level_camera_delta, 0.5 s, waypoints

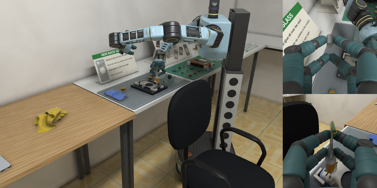R 100 564 1520, -12 17 -98, -99 -1 12, 0, tips 19 -4 129, 19 9 129, -19 12 129, -19 -10 129. L -68 445 1579, 34 48 81, 89 11 -44, 10, tips 18 13 130, 19 -13 131, -19 -6 131, -19 5 131. Base. Camera 685, 0 43 90, 100 0 0

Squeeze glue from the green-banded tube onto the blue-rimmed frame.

R492500493500500500500t500516491i500470479m499470481r500530480 L500500500500500500490t500492497i500513494m500515493r500485492 B500500500
